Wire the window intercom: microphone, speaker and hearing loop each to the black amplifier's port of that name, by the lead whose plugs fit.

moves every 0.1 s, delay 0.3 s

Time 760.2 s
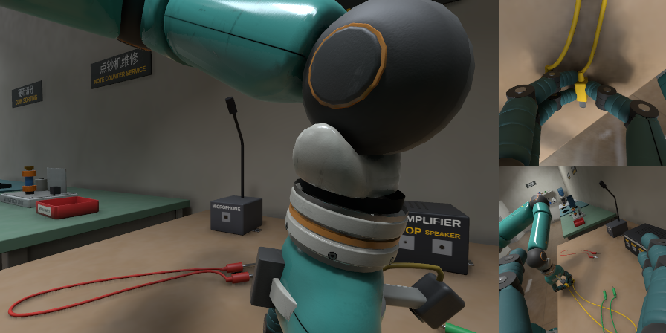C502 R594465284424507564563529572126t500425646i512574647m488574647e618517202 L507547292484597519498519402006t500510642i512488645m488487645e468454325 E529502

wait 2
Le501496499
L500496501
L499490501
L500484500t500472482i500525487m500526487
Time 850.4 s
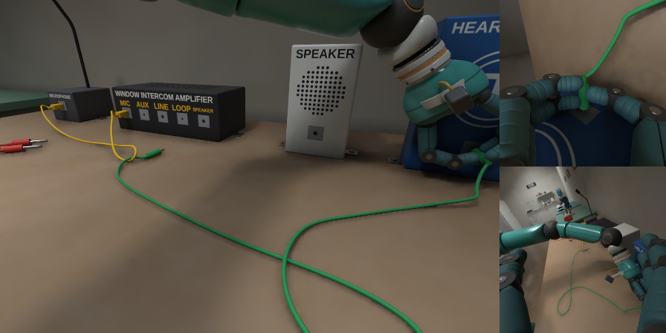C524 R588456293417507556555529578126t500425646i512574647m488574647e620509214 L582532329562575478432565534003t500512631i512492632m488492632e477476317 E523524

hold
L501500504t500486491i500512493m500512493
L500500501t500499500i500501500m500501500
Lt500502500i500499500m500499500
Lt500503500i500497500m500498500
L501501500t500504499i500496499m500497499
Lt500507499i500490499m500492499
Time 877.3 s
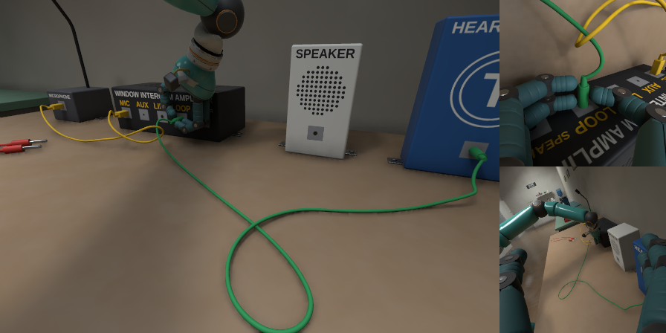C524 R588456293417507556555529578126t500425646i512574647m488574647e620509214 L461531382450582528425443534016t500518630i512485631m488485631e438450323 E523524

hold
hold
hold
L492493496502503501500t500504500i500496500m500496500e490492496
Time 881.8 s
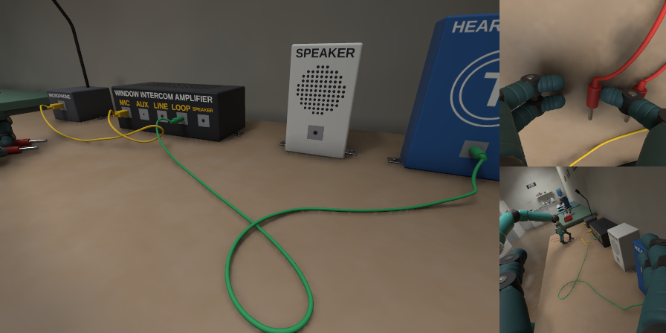C524 R588456293417507556555529578126t500425646i512574647m488574647e620508214 L386541356511599505461500592034t500526630i512475631m488475631e379446288 E523524

L501501499
hold
L500502500
hold
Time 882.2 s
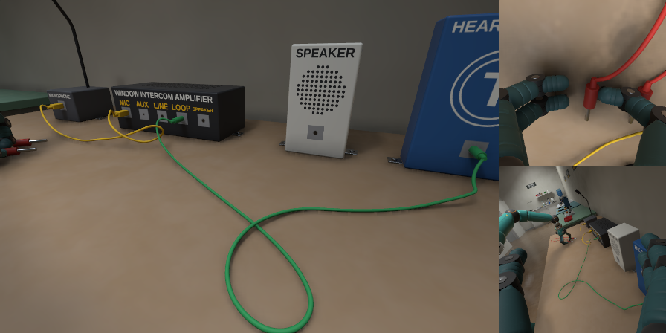C524 R588456293417507556555529578126t500425646i512574647m488574647e620508214 L386541355511599505461500592029t500524630i512478631m488479631e378446287 E523524

hold
hold
hold
L499503500t500496500i500505500m500505500
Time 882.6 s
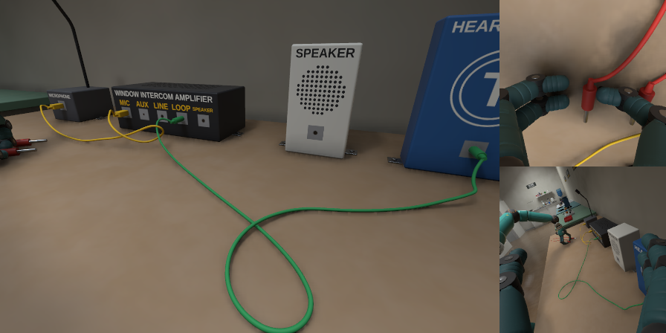C524 R588456293417507556555529578126t500425646i512574647m488574647e620508214 L387542355511599505461500592027t500523630i512478631m488479631e379446288 E523524

L498506501
Li500505500m500505500
Lt500497500i500504501m500505500
Li500504501m500505500
Lt500497500i500504501m500505500
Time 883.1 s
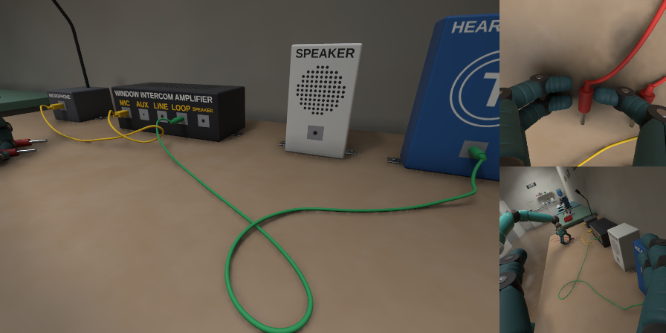C524 R588456293417507556555529578126t500425646i512574647m488574647e620508214 L386542355511599505461500592020t500519630i512483629m488482631e379446288 E523524

Lt500497500i500503501m500504500
Lt500501500i500503501m500500499
Lt500493496i500504498m500507496
Lt500485490i500510494m500514491
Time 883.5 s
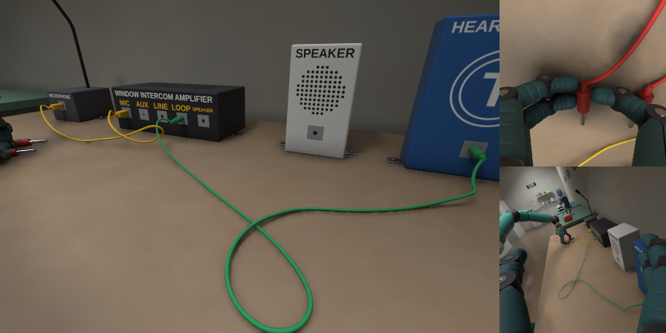C524 R588456293417507556555529578126t500425646i512574647m488574647e620508214 L386542355511599505461500592012t500516629i512487629m488487631e379446289 E523524

Lt500479485i500515491m500519488
L500501500t500479485i500516491m500520488
L500496500t500480487i500515492m500519489
L500491500t500481487
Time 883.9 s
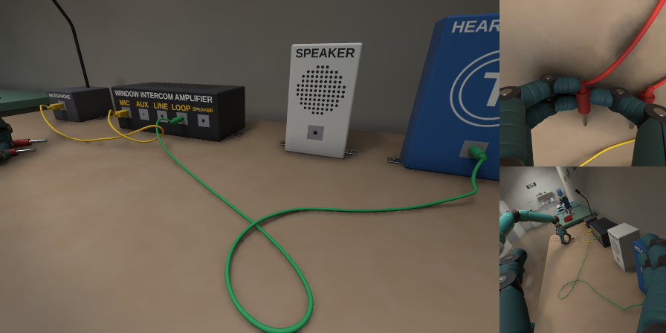C524 R588456293417507556555529578126t500425646i512574647m488574647e620508214 L386543355511599505461500592008t500514628i512490628m488489630e379446289 E523524

L501485500t500483489i500513493m500517490
L500483500t500486492i500511495m500515493
L500488500t500489494i500509496m500513494
L500496500i500508496m500512494
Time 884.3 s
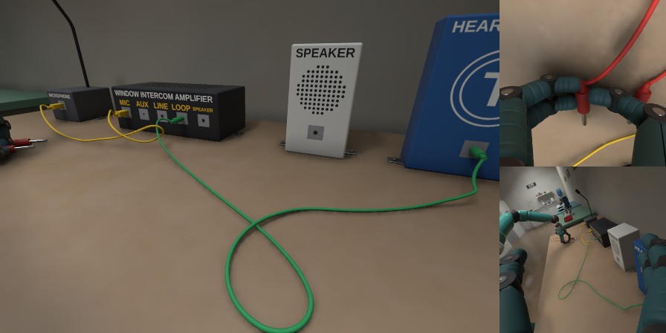C524 R588456293417507556555529578126t500425646i512574647m488574647e620508214 L386540355511599505461500592006t500513628i512490628m488489630e379446288 E523524

Lt500490495i500508497m500512494
Lt500491495i500507497m500511495
hold
Lt500491496m500510495
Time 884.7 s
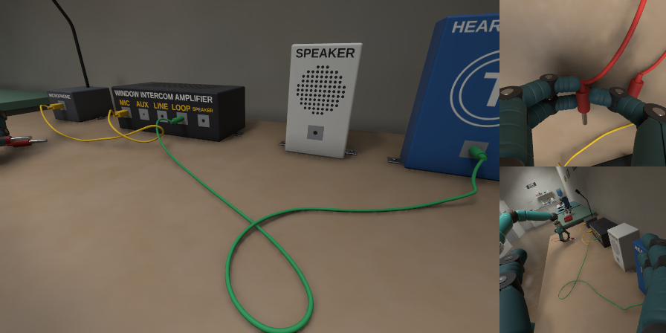C524 R588456293417507556555529578126t500425646i512574647m488574647e620508214 L386536355511599505461500592007t500513628i512490629m488489631e377446285 E523524

L503496500502499501500t500487493i500510495m500514493
L509490499505498503500t500484490i500513493m500517490
L515486498508497507500t500483489i500513492
L518487498510495510500i500513492
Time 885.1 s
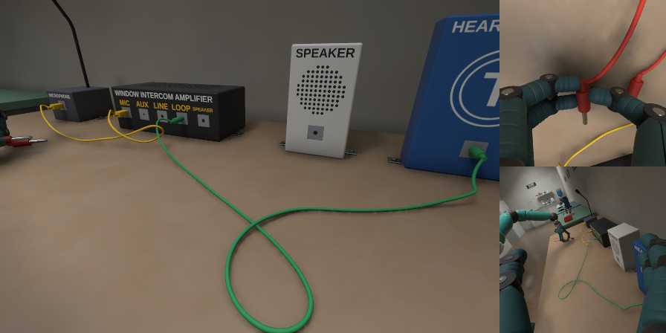C524 R588456293417507556555529578126t500425646i512574647m488574647e620508214 L386536355511599505460500592007t500514629i512490630m488489632e377446285 E523524

L520489499513494511500
L521491498514494511500
L523493498514494510500
L524494498514493510500
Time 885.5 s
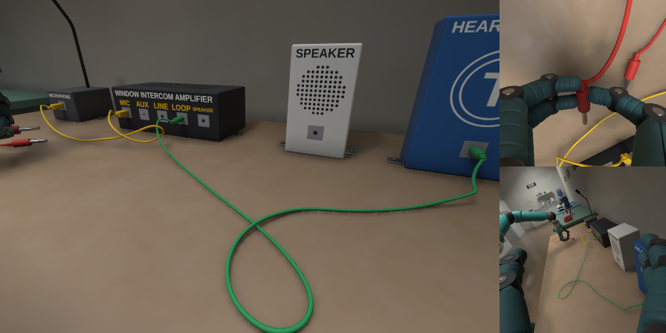C524 R588456293417507556555529578126t500425646i512574647m488574647e620508214 L393531355499598518456483588006t500513629i512491630m488489632e374446279 E523524

L527496498514493510500
L530497499514493510500
L536497499514492508500
L543498499513491506500
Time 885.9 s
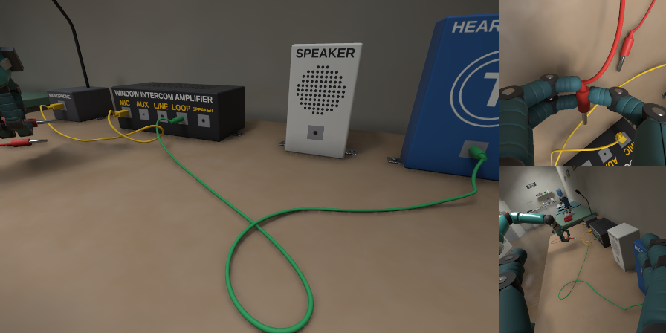C524 R588456293417507556555529578126t500425646i512574647m488574647e620508214 L403527355482591538453458578006t500513629i512491630m488489632e372446276 E523524

L549500499510490502500
L553502500506489498500
L554503502503489497500
L554504503500489497500
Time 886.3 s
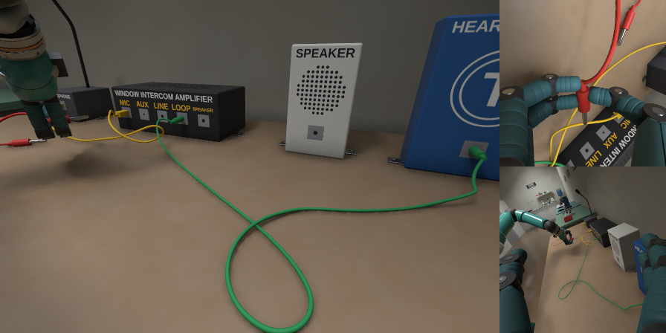C524 R588456293417507556555529578126t500425646i512574647m488574647e620508214 L419526354467579552451439562006t500513629i512491630m488489632e380445288 E523524

L554506505498488498500
L552507508496487499500e559504534
L550509511495488500500
L547509514495489501500
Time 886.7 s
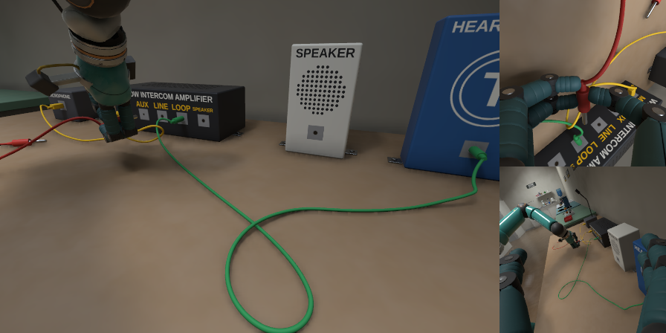C524 R588456293417507556555529578126t500425646i512574647m488574647e620508214 L442527355462579548439439551006t500513629i512491630m488489632e399445308 E523524

L537510516496491501500
L524508516
L512505512499499500500
hold
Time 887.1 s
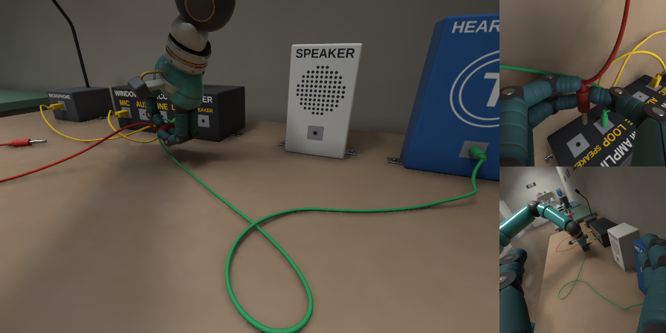C524 R588456293417507556555529578126t500425646i512574647m488574647e620508214 L461531359455581537432442544006t500513629i512491630m488489632e424449320 E523524

hold
hold
hold
L502500506501500499500
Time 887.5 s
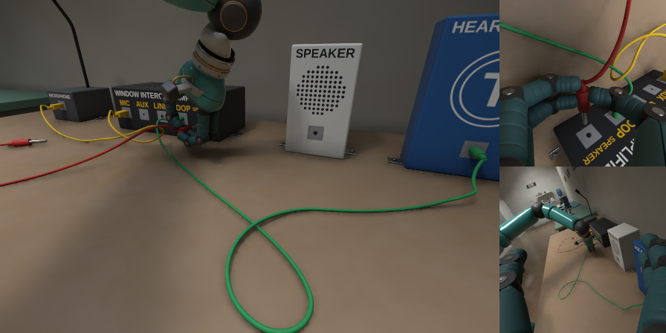C524 R588456293417507556555529578126t500425646i512574647m488574647e620508214 L468533364452582533430442542006t500513629i512491630m488489632e433452323 E523524

L503499510
L504499512501500499500
L504499511
L503499509501500500500
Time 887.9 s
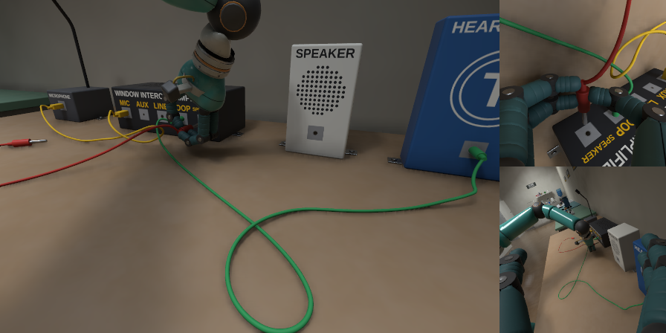C524 R588456293417507556555529578126t500425646i512574647m488574647e620509214 L468533365453582534430442542006t500513629i512491630m488489632e433452323 E523524

L503499506
L502500505
L502500505
L502500505
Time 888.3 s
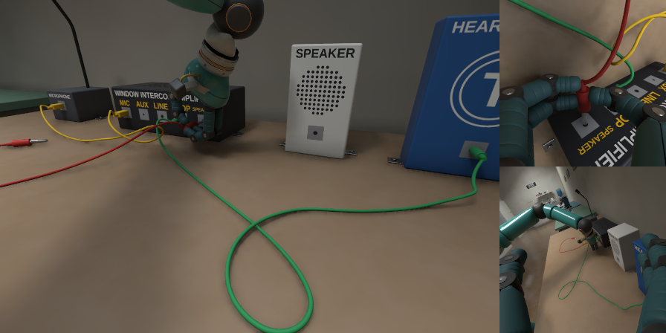C524 R588456293417507556555529578126t500425646i512574647m488574647e620508214 L470532370454581535429442541006t500513629i512491630m488489632e435453323 E523524

L502500504
L502500503
hold
Lt500481487i500515491m500519488
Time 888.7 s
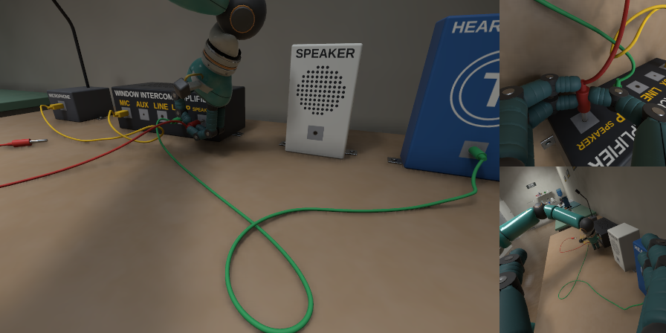C524 R588456293417507556555529578126t500425646i512574647m488574647e620508214 L470532372454581535429442541006t500513629i512491630m488489632e436454323 E523524

Lt500479485i500517489m500521486
Lt500477483i500518488m500522485
L501500503
L503500506
L504500508i500519488
L504500507
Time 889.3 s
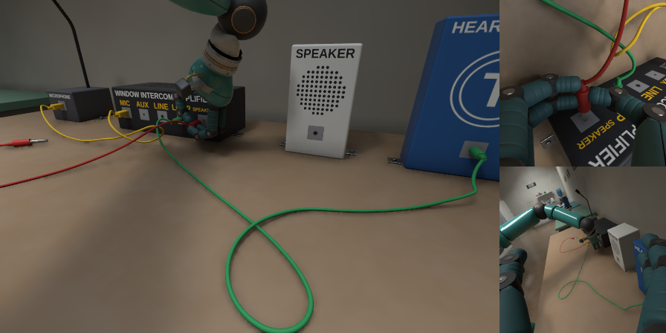C524 R588456293417507556555529578126t500425646i512574647m488574647e620509214 L471532373454581535429442541006t500513629i512491630m488489632e437454323 E523524

L503499505
hold
hold
L503499506e505497500
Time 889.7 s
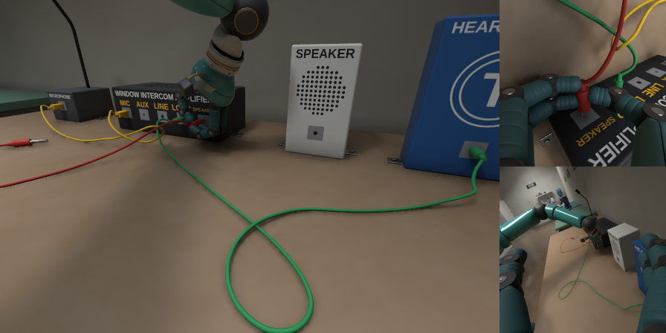C524 R588456293417507556555529578126t500425646i512574647m488574647e620509214 L471532374453581535429442541006t500513629i512491630m488489632e438455324 E523524

L505499508
L506499510
L505500510
L505499509
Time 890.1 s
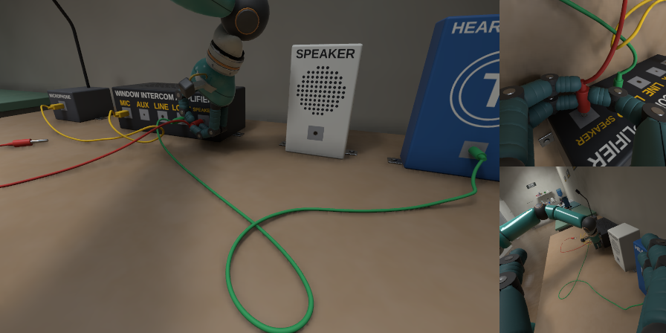C524 R588456293417507556555529578126t500425646i512574647m488574647e620509214 L472532375453581534429442541006t500513629i512491630m488489632e439454324 E523524

L505499508
hold
hold
hold
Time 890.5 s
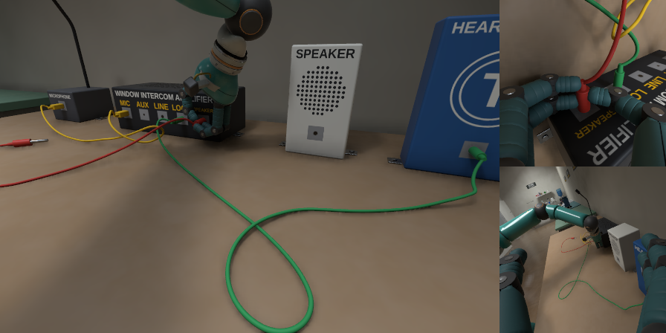C524 R588456293417507556555529578126t500425646i512574647m488574647e620509214 L473532377453581534429442541006t500513629i512491630m488489632e441455324 E523524

L502500504
L500501501
L500501500
L500501500
L500501500
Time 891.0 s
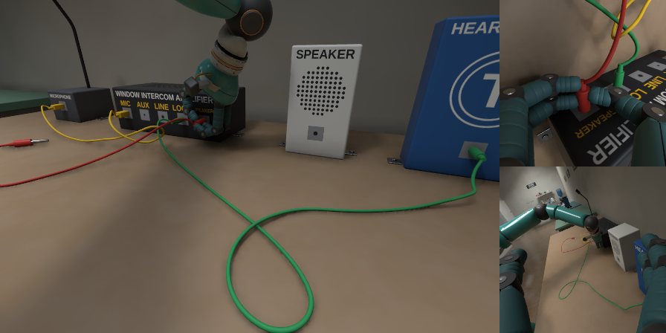C524 R588456293417507556555529578126t500425646i512574647m488574647e620509214 L473532377453581535429442541006t500513629i512491630m488489632e441455324 E523524

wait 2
Lt500480485i500516490m500520487
L500501501t500491493i500505495m500509493
Lt500504499i500493500m500495498
Lt500509501i500488501m500490499
Lt500510501i500487501m500489499
L501498499t500508501i500492501m500492500
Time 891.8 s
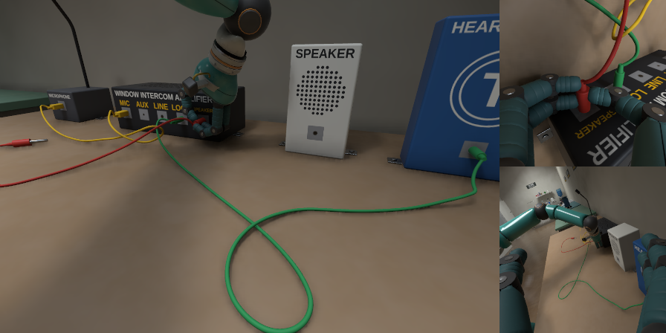C524 R588456293417507556555529578126t500425646i512574647m488574647e620509214 L473532377454581535429442541006t500513629i512491630m488489632e440455324 E523524

L503490491t500503500i500497500m500497500
L505482482t500500501
L502478473t500499500i500501500m500501500
L497479469t500499500
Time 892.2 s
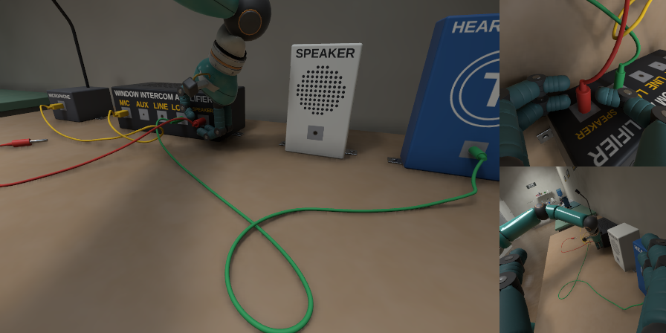C524 R588456293417507556555529578126t500425646i512574647m488574647e620508214 L473532377454581535429442541027t500523629i512478630m488479630e440455324 E523524

L496487479
L498496492
hold
hold
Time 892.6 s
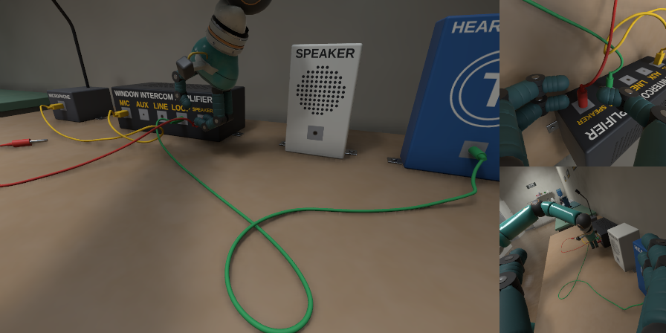C524 R588456293417507556555529578126t500425646i512574647m488574647e620508214 L474525368454581535429442541027t500523629i512478630m488478630e435449322 E523524

hold
hold
L490493499502503500500
L479487498504506500500e473485492
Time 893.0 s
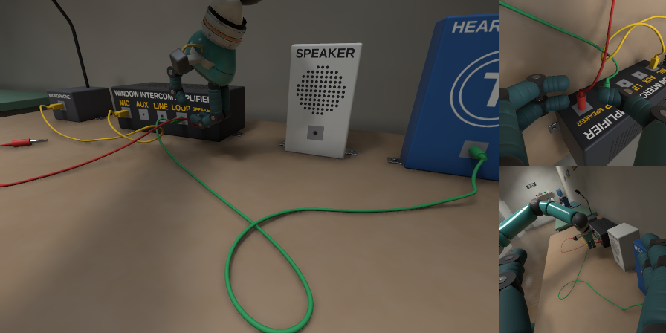C524 R588456293417507556555529578126t500425646i512574647m488574647e620509214 L473523364454581535429442541027t500522629i512479630m488479630e434448322 E523524

L466484497505508499500
L456485497505509499500
L451488499504510500500
L449493501503510501500
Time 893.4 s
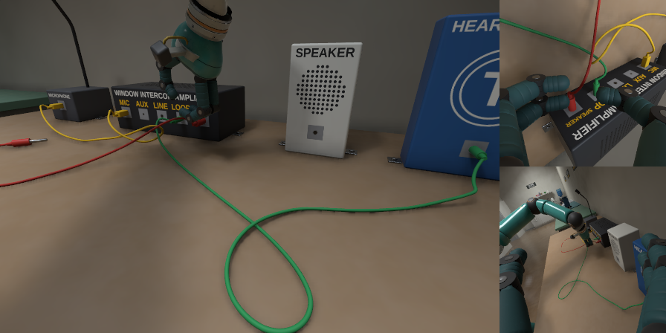C524 R588456293417507556555529578126t500425646i512574647m488574647e620508214 L467519364456580541432441543027t500522629i512479630m488479630e429445320 E523524

L449497502502510502500
L449499502501509502500
L449502503500508503500
L449504504498508504500
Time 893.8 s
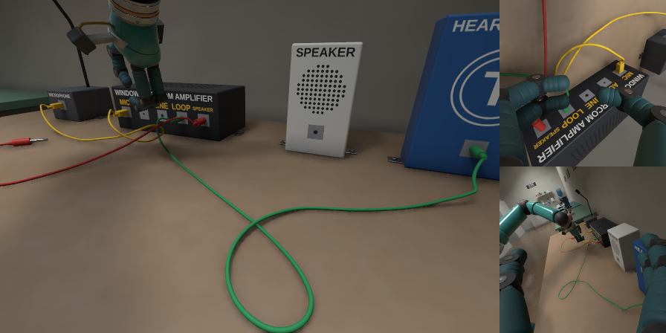C524 R588455293417507556555529578126t500425646i512574647m488574647e620508214 L449515364462578550437439548027t500522629i512479630m488479630e406441311 E523524

L450505505495508502500
L451506505491508499500
L454507505488508496500
L458508505487508493500
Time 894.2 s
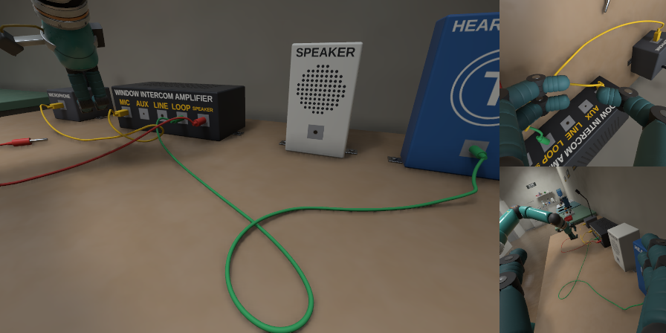C524 R588455293417507556555529578126t500425646i512574647m488574647e620508214 L424516365466577554448437558027t500522629i512479630m488479630e387443297 E523524

L463508504487508492500
L467508504487507491500
L470508504487507491500
L472509504487507491500
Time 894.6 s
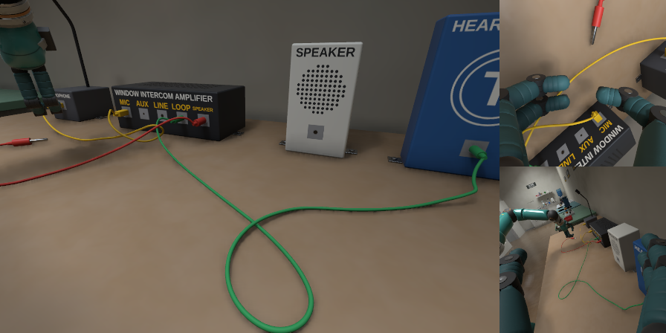C524 R588455293417507556555529578126t500425646i512574647m488574647e620508214 L405519367478588543452452573027t500522629i512479630m488479630e378444285 E523524

L474510504487506490500
L476511504487506490500
L478511504487506491500e516501523
L480511503489505492500
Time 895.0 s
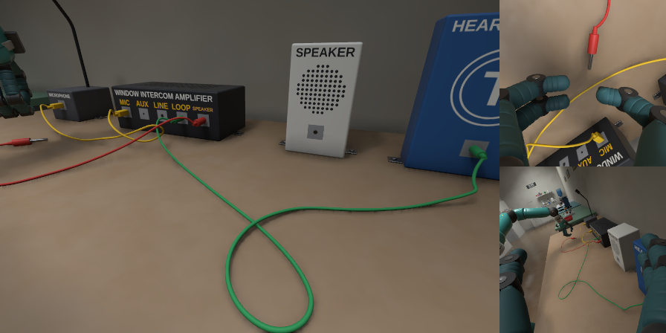C524 R588455293417507556555529578126t500425646i512574647m488574647e620508214 L392523368494596526454474585027t500522629i512479630m488479630e377444284 E523524

L483510504493504494500
L485513502495503496500
L492508501
hold
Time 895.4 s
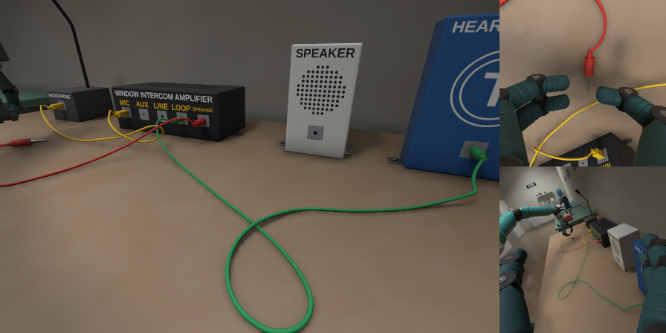C524 R588456293417507556555529578126t500425646i512574647m488574647e620508214 L384528369507599510458494591027t500522629i512479630m488479630e382446293 E523524

L500500500500500500500
hold
L500500500
L500501500
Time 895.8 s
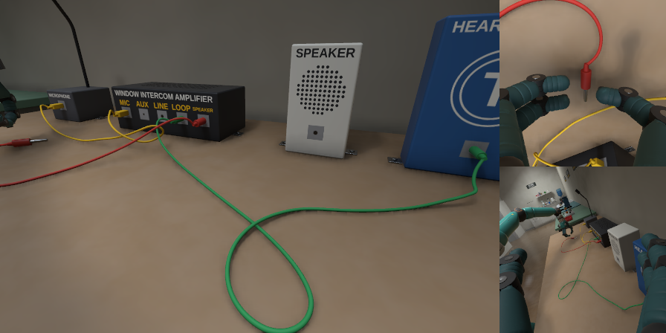C524 R588456293417507556555529578126t500425646i512574647m488574647e620508214 L380531370511599505461499592027t500522629i512479630m488479630e385448297 E523524

L500508500500499500500
L500516501500497500500
L499520502500496500500
L499519502500497500500e502511506
L500512501e500508503
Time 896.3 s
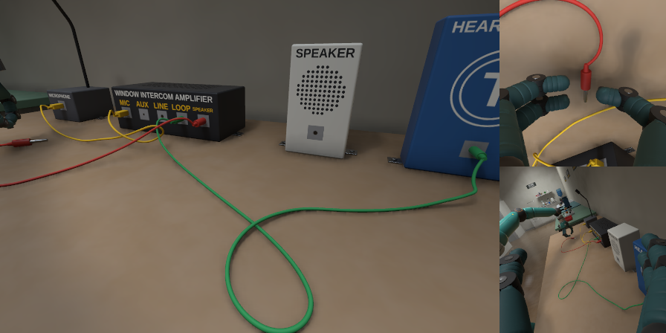C524 R588456293417507556555529578126t500425646i512574647m488574647e620508214 L380532370511599505460500592027t500522629i512479630m488479630e386449298 E523524

Le499504501
hold
L500501500
hold
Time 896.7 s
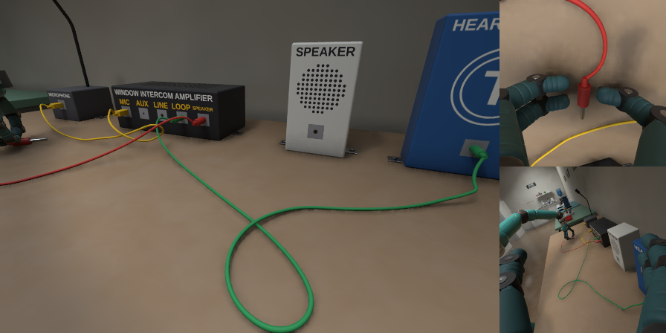C524 R588456293417507556555529578126t500425646i512574647m488574647e620508214 L380540370511599505457500590027t500522629i512479630m488479630e387453300 E523524

hold
L500506500499500500500t500496500i500505500m500505500
L501511501
L501509501t500496500i500505500m500505500
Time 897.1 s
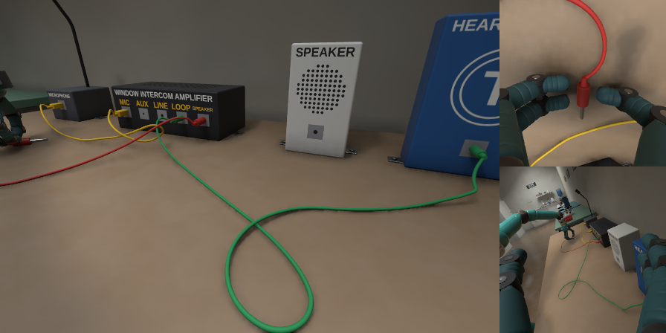C524 R588455293417507556555529578126t500425646i512574647m488574647e620508214 L380539370511599506457500590027t500522629i512479630m488479630e387453300 E523524

Lt500497500i500504500m500505500
Lt500497500i500503501m500505500
Lt500497500i500503501m500505500
Lt500497500i500503501m500504500
